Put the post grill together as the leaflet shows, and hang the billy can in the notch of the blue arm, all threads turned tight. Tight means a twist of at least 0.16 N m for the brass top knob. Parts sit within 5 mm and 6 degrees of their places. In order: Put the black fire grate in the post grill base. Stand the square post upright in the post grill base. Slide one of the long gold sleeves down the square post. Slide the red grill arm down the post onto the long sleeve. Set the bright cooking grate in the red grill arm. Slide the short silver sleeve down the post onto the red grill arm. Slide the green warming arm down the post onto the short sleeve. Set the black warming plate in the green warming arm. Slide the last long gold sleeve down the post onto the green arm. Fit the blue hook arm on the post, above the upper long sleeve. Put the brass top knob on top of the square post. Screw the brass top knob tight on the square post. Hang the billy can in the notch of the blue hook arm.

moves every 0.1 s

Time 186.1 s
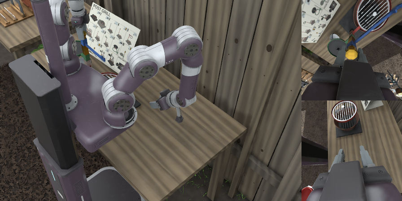C546 R506786523451568554575500567050e530678489 L413763615502600501482502402037e409652570

L500499498500551499500
L499499499500552500500
L499499499500552500500
L499499499501552499500
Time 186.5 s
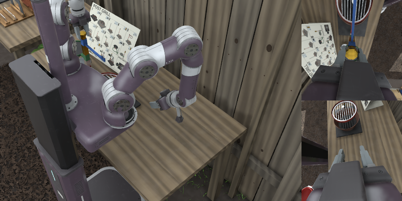C546 R506786523451568554575500567050e530678489 L413763614502600498413501451037e409653571

L499499499501548499500
L500499499501530499500
hold
L500499499500502499500
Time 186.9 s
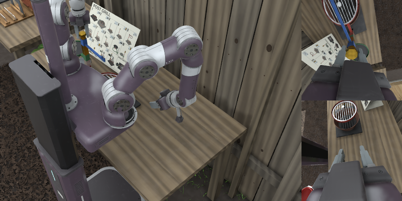C546 R506786523451568554575500567050e530678489 L413763614501600498401500485037e410653571

hold
hold
L500499499500500499513
hold
